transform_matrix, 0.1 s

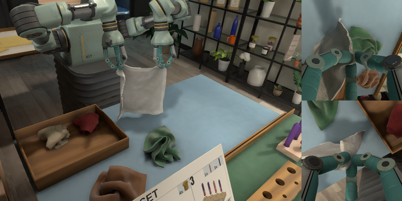R 424 -59 292, 28 4 -96, -89 -36 -27, 1, tips 0 -11 145, 4 5 143, -7 4 143. L 511 119 291, 22 -1 -98, 77 62 17, 6, tips 0 12 144, 10 -3 143, -9 -6 144. Base. Camera 1194 -527 712, -64 55 -54, 62 78 6
right matrix: 0.357 -0.892 0.276 0.424 -0.932 -0.362 0.036 -0.059 0.067 -0.270 -0.961 0.292; gripper: 0.001; thumb: 0.000 -0.011 0.145; index: 0.004 0.005 0.143; middle: -0.007 0.004 0.143
left matrix: -0.602 0.767 0.220 0.511 0.786 0.619 -0.006 0.119 -0.141 0.170 -0.975 0.291; gripper: 0.006; thumb: 0.000 0.012 0.144; index: 0.010 -0.003 0.143; middle: -0.009 -0.006 0.144
base: 0.000 0.000 0.000

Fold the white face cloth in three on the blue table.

right matrix: 0.469 -0.822 0.323 0.443 -0.871 -0.491 0.017 -0.065 0.145 -0.290 -0.946 0.307; gripper: 0.000; thumb: 0.000 0.002 0.138; index: -0.008 -0.005 0.134; middle: 0.006 -0.004 0.134
left matrix: -0.687 0.677 0.263 0.502 0.701 0.713 -0.008 0.126 -0.193 0.179 -0.965 0.307; gripper: 0.000; thumb: 0.000 0.001 0.138; index: -0.005 0.003 0.135; middle: 0.005 0.003 0.135
